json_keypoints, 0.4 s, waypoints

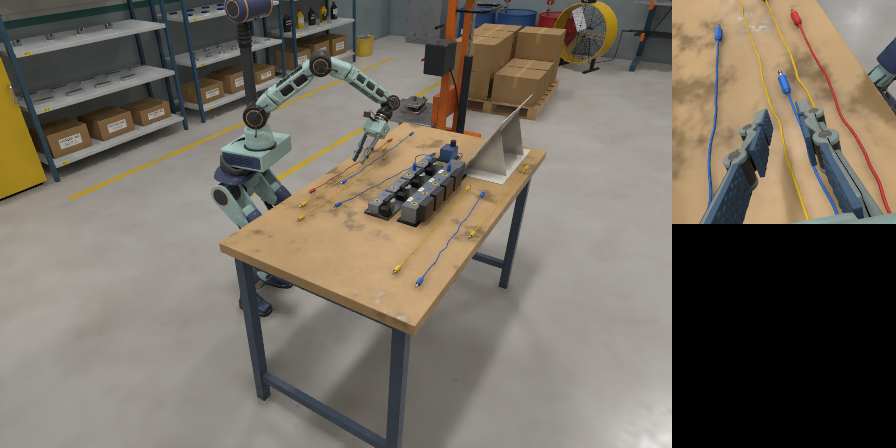R 497 45 83, -23 -72 -65, -95 30 1, 29. Base. Camera 1185 -1739 944, -35 77 -53, 92 40 -2
{"arm": {"points": [524.5, 131.9, 161.5, 520.0, 38.0, 83.0, 473.2, 52.7, 83.4]}, "base": [0.0, 0.0, 0.000]}

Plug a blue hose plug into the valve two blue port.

{"arm": {"points": [498.0, 130.5, 120.9, 502.5, 29.2, 52.4, 454.3, 38.6, 52.8]}}
